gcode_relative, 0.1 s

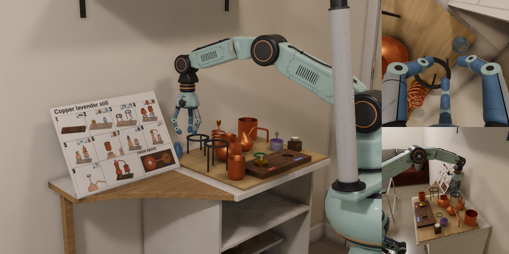R 614 159 111, -8 7 -99, 99 10 -8, 46, tips 0 -31 147, 27 16 147, -27 15 147. Base. Camera -761 1359 640, 72 -64 -27, -66 -75 0

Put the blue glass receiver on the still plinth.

G91 G1 X1.9 Y10.8 Z-4.7 A0.2 B0.0 C-0.6 S45.8
